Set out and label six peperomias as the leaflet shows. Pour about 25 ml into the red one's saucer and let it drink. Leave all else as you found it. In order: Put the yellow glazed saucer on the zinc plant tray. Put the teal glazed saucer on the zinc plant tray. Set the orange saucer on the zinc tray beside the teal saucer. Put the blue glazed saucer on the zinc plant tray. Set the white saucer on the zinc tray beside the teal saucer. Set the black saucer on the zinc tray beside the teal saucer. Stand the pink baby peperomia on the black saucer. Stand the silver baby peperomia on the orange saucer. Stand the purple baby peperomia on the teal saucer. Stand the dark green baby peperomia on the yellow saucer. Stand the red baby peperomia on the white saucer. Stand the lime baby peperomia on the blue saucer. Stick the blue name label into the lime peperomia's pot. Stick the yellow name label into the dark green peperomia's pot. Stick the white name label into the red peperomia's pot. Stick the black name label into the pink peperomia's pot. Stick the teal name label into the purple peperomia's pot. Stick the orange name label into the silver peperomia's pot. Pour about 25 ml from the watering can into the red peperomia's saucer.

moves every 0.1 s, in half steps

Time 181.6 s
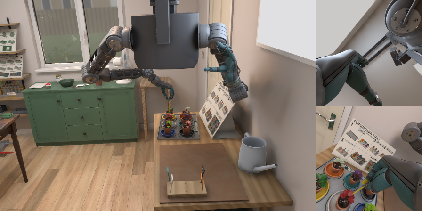C521 R509639655514599499599486493000t515541625i521555626m504556625r487549622e393585625 L554550522411458481456590508096t515512623i521394624m504394625r487393622e599590618

R492502617
R495502615
R494504611
R495526586
R495550557501502502500
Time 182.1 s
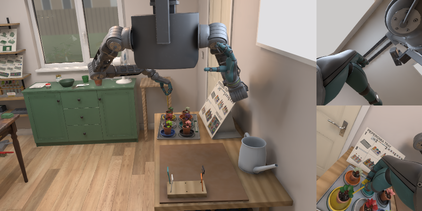C521 R507640683513599498599487493000t515541625i521555626m504556625r487549622e401584635 L554550522411458481456590509096t515512623i521394624m504394625r487393622e599590618

R497558524
R500546508
R500528500
hold
hold
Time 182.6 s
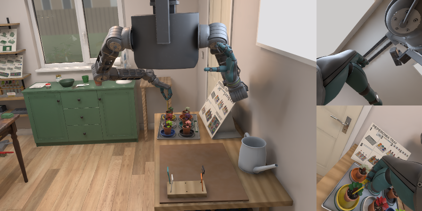C521 R507650687512599499599488491000t515541625i521555626m504556625r487549622e405586635 L554550522411458481456590508096t515512623i521394624m504394625r487393622e598590618

R498500499
hold
Rt501508497i500493497m500498499
R501502502498500501500
R502504507491500502500
R504508507489502503500
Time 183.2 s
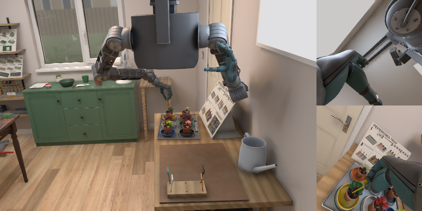C521 R507650687511599496599488492001t515540625i522554625m504557625r487549622e406586636 L554550522411458481456590508096t515512623i521394624m504394625r487393622e598590618

R505512506491502503500
R503518503493502502500
R499522502
R500524500
R501526498e511514493
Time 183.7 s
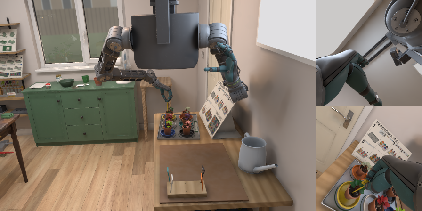C521 R508655688510599491599489491001t515540625i522554625m504557625r487549622e410588637 L554550522411458481456590508096t515512623i521394624m504394625r487393622e598590618

R500522500
hold
hold
hold
hold
R502506501t502518494i499489496m500494498
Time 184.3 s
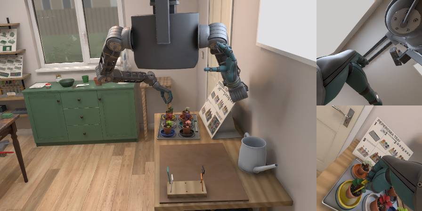C521 R508658688510599491599489491001t515540625i522554625m504557625r487549622e411589636 L554550522411458481456590508096t515512623i521394624m504394625r487393622e599590618

R502512501t504531486i498482492m500491496
R501518498t506539478i497476488m500488494
R497518497m501487494
R495520496
R493526496i497475487
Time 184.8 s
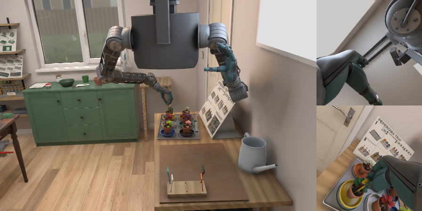C521 R508660688511599491599489491000t515543624i522555626m505557625r487549622e412590636 L554550522411458481456590509096t515512623i521394624m504394625r487393622e598590618

hold
Rt506538478i497477489
R496514493
R497506495
R499498496
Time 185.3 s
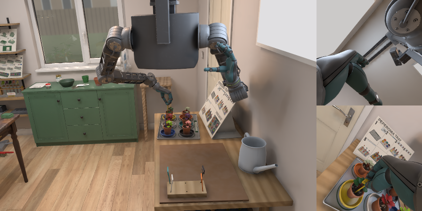C521 R508660688510599491599489491000t515543624i522555626m505557626r487549622e412590636 L554550522411458481456590508096t515512623i521394624m504394625r487393622e598590618

R501492498
R501488498
R500486500
R500490500
hold
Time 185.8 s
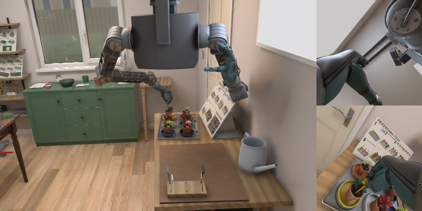C521 R508658687510599491599489491000t515544624i522556626m505558626r487549622e411589636 L554550522411458481456590508096t515512623i521394624m504394625r487393622e599590618

hold
hold
hold
R507502504
R513506506
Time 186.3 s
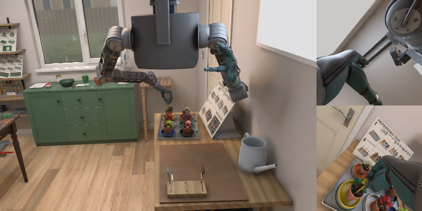C521 R508658688510599491599489491000t515544624i522556626m505558626r487549622e411589636 L554550522411458481456590508096t515512623i521394624m504394625r487393622e599590618

R511512505
R502514501
R492510498
R487510494t504529485i497481491m499489494
Rt501510496i499493497m500496498
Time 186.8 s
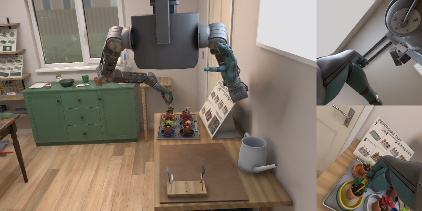C521 R508660688510599491599489491000t515543624i526554626m505558626r487549622e412590636 L554550522411458481456590508096t515512623i521394624m504394625r487393622e598590618

Rt500499500i499501500m500501500r500501500
R499506496t500498500i496505501m501503501r500504500
Rt501496499i500506500m501505500r500506500
Rt501487499i500511499m500510499r500515501
Rt500487500i498507499m499508499r500511500
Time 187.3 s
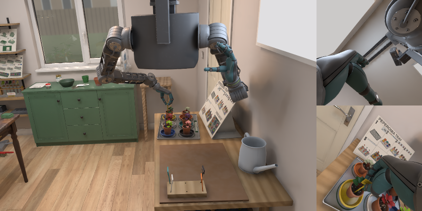C521 R508660688510599491599489491015t515534624i523563625m506565626r487559622e412590636 L554550522411458481456590508096t515512623i521394624m504394625r487393622e598590618

Rt500491501i498504500m499502500r500509500
Rt500498501m499498500
Ri499499500
Rm499498499
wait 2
R500480500
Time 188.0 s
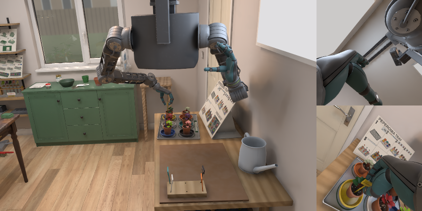C521 R508660688510599491599489491020t515529625i521565625m504564625r487565622e412590636 L554550522411458481456590508096t515512623i521394624m504394625r487393622e599590618

R500462494t500498500i500502500m500502500r500502500
R499458462
R498470422500498500500
R499482393500498500500e448498457
R499486387e451500454
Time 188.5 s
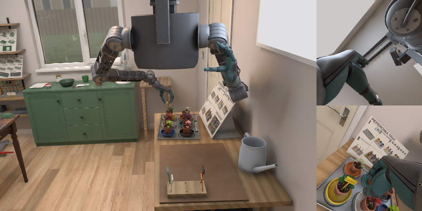C521 R507653675510599492599490492024t515528625i521567625m504566625r487567622e403587632 L554550522411458481456590508096t515512623i521394624m504394625r487393622e598590618

R499488385501498498500e456500453
R499490385
R500492383500498500500
R499492385500498500500
R497492384500496500500
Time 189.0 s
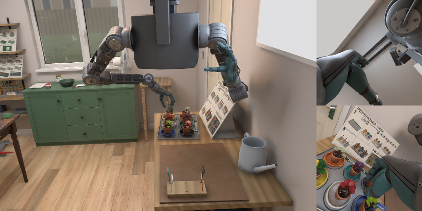C521 R507650645510599493599489494024t515527625i521567625m504566625r487567622e393587621 L554550522411458481456590508096t515512623i521394624m504394625r487393622e598590618

R499490385e478512441
R500494383502498499500
R500498383
R497500384500498500500
R499502385500498500500
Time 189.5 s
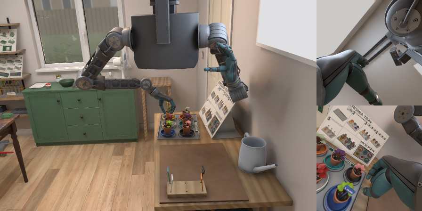C521 R507649616511599494599489496024t515527625i521567625m504566625r487567622e389590605 L554550522411458481456589508096t515512623i521394624m504394625r487393622e598590618

R500504383
R500504383502498499500e494510415
R499504385e496504409
R497502384502496501500
R499502387
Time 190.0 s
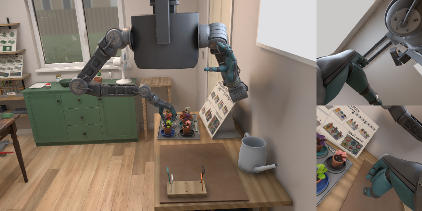C521 R506650587511599495599489498024t515527625i521567625m504566625r487567622e387592584 L554550522411458481456589508096t515512623i521394624m504394625r487393622e598590618

R499504385500498500500
R499504385501498498500
R500504383
R500504383502498499500
R499504385502498501500
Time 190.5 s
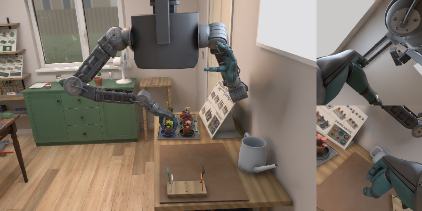C521 R506651557512599496599488500024t515527625i521567625m504566625r487567622e388588563 L554550522411458481456589508096t515512623i521394624m504394625r487393622e598590618

R497502384502498501500
R499502385
R499504385502498499500e518460420
R499504385
R497504384500498500500
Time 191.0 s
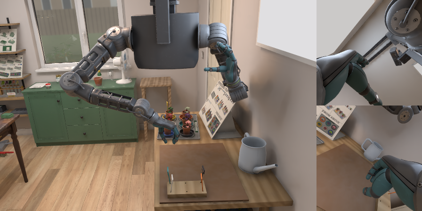C521 R505652528512599498599488502024t515527625i521567625m504566625r487567622e392578543 L554550522411458481456589508096t515512623i521394624m504394625r487393622e598590618

R499504387500496500500
R499504385
R499502385502498499500
R499504387
R499504387502498501500
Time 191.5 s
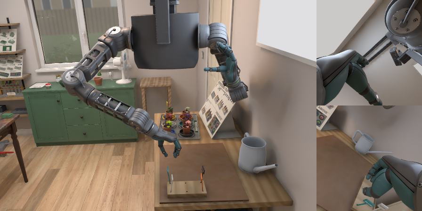C521 R505653498512599499599488504024t515527625i521567625m504566625r487567622e401574531 L554550522411458481456589508096t515512623i521394624m504394625r487393622e598590618

R497504391500498500500
R499502399500498500500
R498502422500498500500e542504477
R500502446e532500483
R500502473e517500491
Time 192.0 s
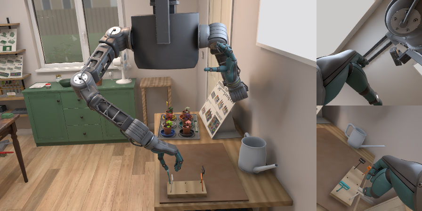C521 R505654476512599500599488506024t515527625i521567625m504566625r487567622e412576525 L554550522411458481456590508096t515512623i521394624m504394625r487393622e598590618

Re505500497
R500500500
hold
hold
hold
R499512504501504496500
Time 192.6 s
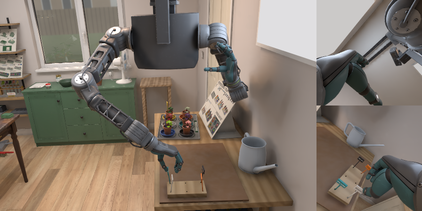C521 R505654475512599500599488506024t515527625i521567625m504566625r487567622e413576525 L554550522411458481456590508096t515512623i521394624m504394625r487393622e599590618

R498526506500508492500
R498542506501510490500
R499548504501508490500
R501546502500506494500
R502536501
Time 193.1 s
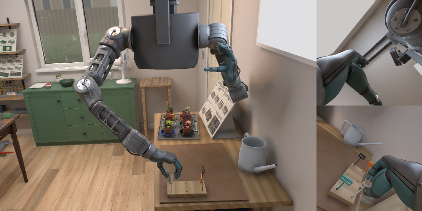C521 R505664476519598500598481500024t515527625i521567625m504566625r487567622e414583530 L554550522411458481456590508096t515512623i521394624m504394625r487393622e599590618

R502520499
hold
hold
Rt500506500i500495500m500495500r500495500
hold
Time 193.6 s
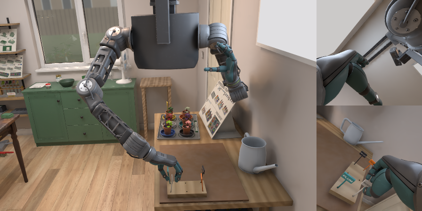C521 R505666476519598499598481499020t515530625i521564625m504564625r487565622e416585530 L554550522411458481456590508096t515512623i521394624m504394625r487393622e599590618

Rt500506500i500495500r500495500
Rt500505500i500495500m500495500r500494500
Rt500505500i500495500m500495500r500495500
Rt500505500i500495500m500495500r500494500
Rt500505500i500494500m500495500r500494500
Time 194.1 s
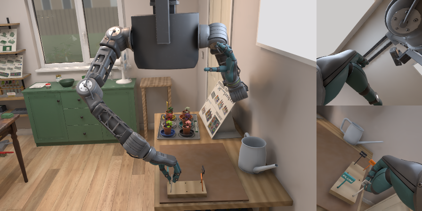C521 R505666476519598499598481499004t515538625i521557626m504557625r487556622e416585530 L554550522411458481456590508096t515512623i521394624m504394625r487393622e599590618

Rt500505500i500494500m500495500r500494500
Rt500501500m500495500
Rt500506498i500497498m500499499r500496500
Rt501510496i500496497
Rt501511496i500497498
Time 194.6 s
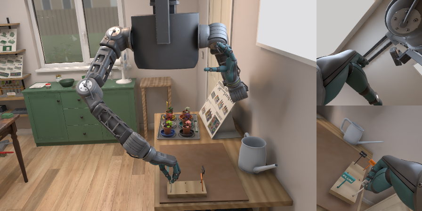C521 R505666476519598499598481499001t515539625i521555625m504556625r487550622e416585530 L554550522411458481456590508096t515512623i521394624m504394625r487393622e599590618

Rt501510497i499495499m501497499r500498500
R502500501
hold
hold
hold
R498480501
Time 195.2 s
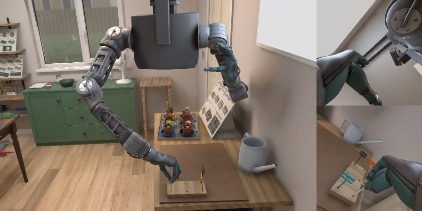C521 R505666476519598499598481499001t515540625i521555626m504555626r487548622e416585530 L554550522411458481456590508096t515512623i521394624m504394625r487393622e599590618

R497458503e473474492
R498442520e458464494
R505442545
R513456581
R519474604500502500500
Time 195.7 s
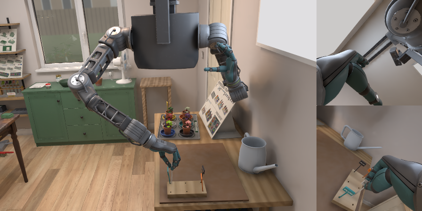C521 R506654484519598499598481499001t515540625i521555626m504555626r487548622e406577530 L554550522411458481456590508096t515512623i521394624m504394625r487393622e599590618

R521486617501502502500e461476511
R521488617e471478506
R519486616e474494517
R516488620
R516488622502502501500
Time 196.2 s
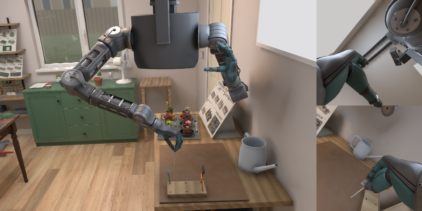C521 R511650514518598499598482498001t515540625i521555626m504555626r487548622e397575535 L554550522411458481456590508096t515512623i521394624m504394625r487393622e599590618

R512490621501502502500
R510488618
R508486617
R508486617499502502500
R506488619
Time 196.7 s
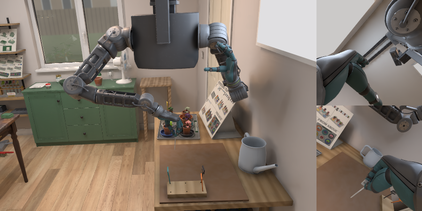C521 R513647544517599499599483497001t515540625i521555626m504555626r487548622e393586552 L554550522411458481456590508096t515512623i521394624m504394625r487393622e599590618

R504488618
R502488620501502502500
R502488620
R500488619e498524577
R498488618499500502500e497516579
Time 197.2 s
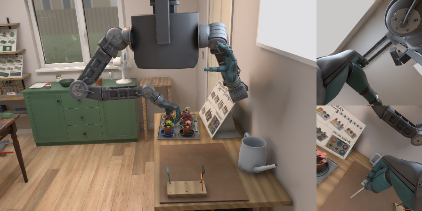C521 R514643575516599499599484495001t515540625i521555626m504555626r487548622e392594572 L554550522411458481456590508096t515512623i521394624m504394625r487393622e599590618

R493488619e498512583
R493488621499502502500e496504589
R491488619e495498586
R491486619e495490586
R490488618499500502500e496486582
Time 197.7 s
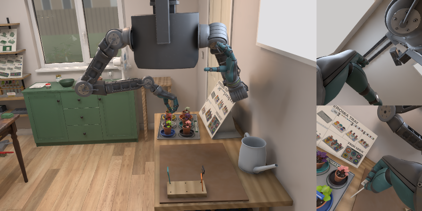C521 R512640605515599499599485494001t515540625i521555626m504555626r487548622e391595594 L554550522411458481456590508096t515512623i521394624m504394625r487393622e599590618

R487490619e495482578
R485492619501502502500e495478572
R483498618e497476566
R481500618t501508498i500494498m500496498e497474560
R479502617e498474554
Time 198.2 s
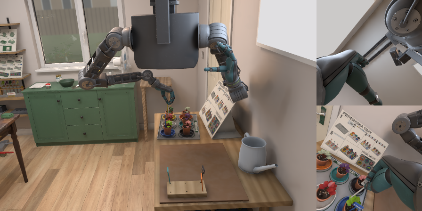C521 R508638635513599499599487493001t515539625i521555626m504555626r487548622e391589612 L554550522411458481456590508096t515512623i521394624m504394625r487393622e599590618

R479506613499502502500e503480547
R481526590e509492532
R488548561e512504516
R493556529e512510502
R497548510
